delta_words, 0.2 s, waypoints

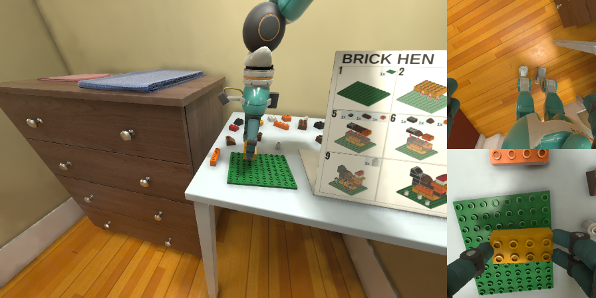R 70 198 332, 0 100 1, 17 -1 99, 57, tips 0 -37 145, 12 37 146, -12 37 147. L -264 -133 -16, 0 100 0, 70 0 72, 126, tips 0 75 145, 12 -74 147, -12 -74 147. Base. Head -46 32. Camera 257, 0 53 85, 100 0 0

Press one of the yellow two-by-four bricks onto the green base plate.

R left 4 down 11 near 3 ccw 3 close 15t500534489i500473493m500472493 L right 0 B500500500 E501500
